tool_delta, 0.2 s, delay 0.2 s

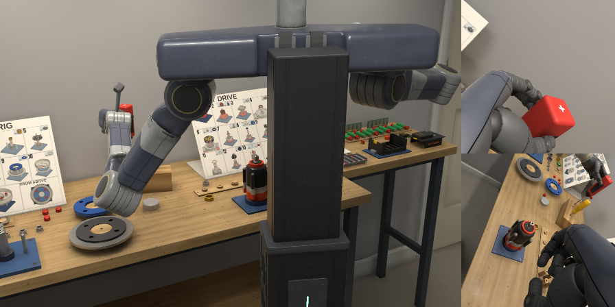R 268 437 1533, 1 100 -1, -98 1 -18, 7, tips 18 31 106, 18 63 108, 6 44 74, -10 40 66, -21 39 59. L -361 474 1613, 34 29 89, 93 -1 -35, 35, tips 15 -21 124, 24 -71 125, 8 -71 125, -11 -43 56, -22 -42 51. Base. Camera 743, -1 36 93, 100 2 0

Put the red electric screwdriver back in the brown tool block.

R500500500500500500499t500499501i500500500m500499499l500500500 L496501499500504500485t507453479i498525492m498524490r500501500l501500500 B500500500
